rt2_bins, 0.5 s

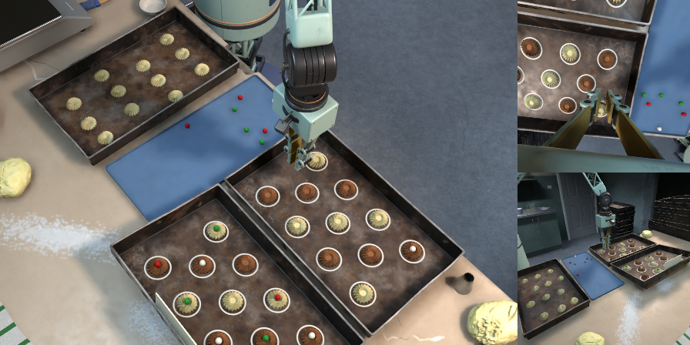R 391 -672 954, -1 2 -100, -84 54 2, 13. Base. Camera 534 -1454 2111, -16 52 -84, 95 31 1

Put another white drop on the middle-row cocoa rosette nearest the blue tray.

0 150 97 102 128 128 128 238 128 128 128
